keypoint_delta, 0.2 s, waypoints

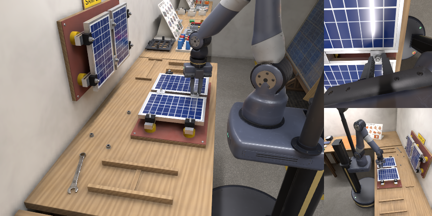R 147 510 985, 0 100 0, 100 0 7, 20. Base. Camera 604, 0 52 86, 100 -1 0

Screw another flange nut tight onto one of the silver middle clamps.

R500500500518499503481499499 B500500500
